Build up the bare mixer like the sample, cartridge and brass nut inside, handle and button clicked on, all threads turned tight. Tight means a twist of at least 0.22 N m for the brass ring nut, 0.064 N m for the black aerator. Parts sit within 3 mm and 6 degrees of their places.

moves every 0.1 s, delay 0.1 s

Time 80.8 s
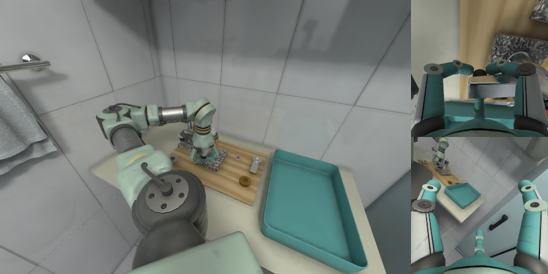C535 R595544177503507600600493497142t500418647i571541647m429541647e571606108 L502620372500600500482500598025t500521632i517490631m482489632e438561348 E572535

hold
L502500499500498500500t500498501i499501501m502501501e498505498
L502500499500493500500t500498499i498501499m502501499
L502500499500476500500t500495498i494503497m506503497
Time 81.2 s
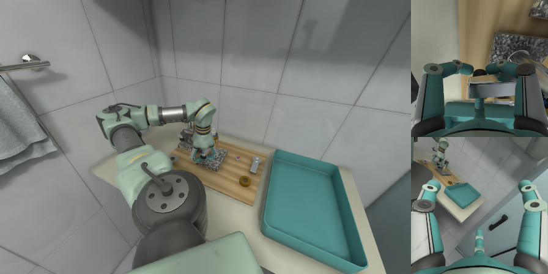C535 R595544177503507600600493497142t500418647i571541647m429541647e571606108 L502620372500600500482500598024t500520632i517490632m483490632e438561348 E572535

L501499500500457500500t500496498e499511498
L501499499500443500500
L501499499500442500500t500496499i495503498m505504498
L501499499500459500500t500496498i495503497m505504497
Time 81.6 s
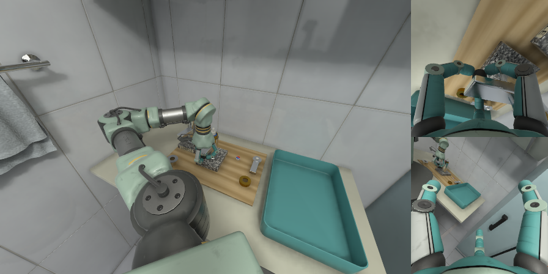C535 R595544177503507600600493497142t500418647i571541647m429541647e571606108 L502620372500600500435500576021t500519632i515491631m484490631e438564348 E572535

Lt500495498i494504497m506505497
Lt500497499i496503498m504503498
Lt500499499i498501499m502502499
Li499501499m501502499
Lt500499499i499501499m501501499
